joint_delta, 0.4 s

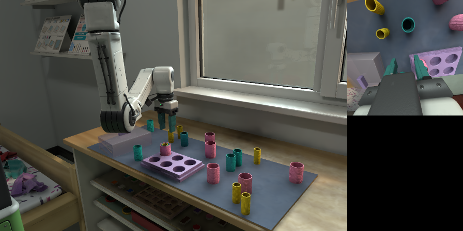R joints -47 -5 18 113 2 -109 29, 657 94 113, 0 0 -100, 0 -100 0, 47. Torso joints 599. Base. Camera -179 -735 549, 69 65 -31, 67 -74 -5

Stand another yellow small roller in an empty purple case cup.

R513627501354456528474493
